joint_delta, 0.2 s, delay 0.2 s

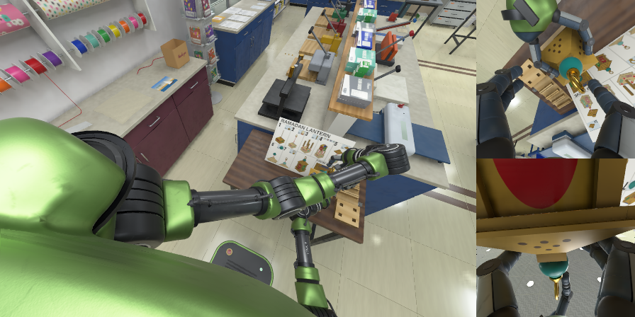R joints -19 -10 96 -84 -60 -6, 594 -192 207, 99 -1 -17, 1 100 0, 76, tips 0 -48 145, 12 47 146, -12 43 146. L joints -47 52 53 -40 -101 -99, 578 -221 305, -1 -1 -100, 73 68 -2, 99, tips 0 59 145, 12 -57 147, -12 -57 147. Torso joints 741. Base. Camera 97 28 934, 50 24 -83, 43 -90 0

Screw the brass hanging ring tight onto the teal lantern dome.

R500500499500500500498t500502500i500498500m500500500 L535551411550440662499t500499501i500500500m500501500 B500500500
